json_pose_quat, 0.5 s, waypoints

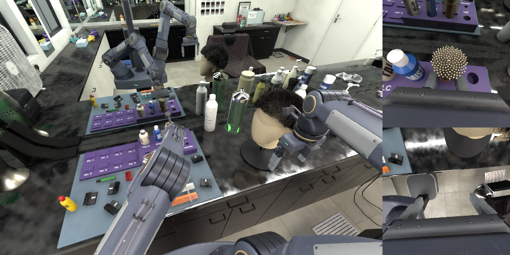R 261 -420 244, 0 0 -100, 0 -100 0, 110. L 684 -102 68, 72 0 -70, 0 -100 0, 34. Base. Camera 52 -27 682, 71 -21 -67, -29 -96 0
{"right": {"position": [0.261, -0.420, 0.244], "rotation": [0.000, 1.000, 0.000, -0.001], "gripper": 0.110}, "left": {"position": [0.684, -0.102, 0.068], "rotation": [0.000, 0.921, 0.003, 0.390], "gripper": 0.034}, "base": [0.000, 0.000, 0.000]}

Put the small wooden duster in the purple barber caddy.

{"right": {"position": [0.261, -0.420, 0.243]}, "left": {"rotation": [0.000, 0.921, 0.002, 0.389], "gripper": 0.045}}
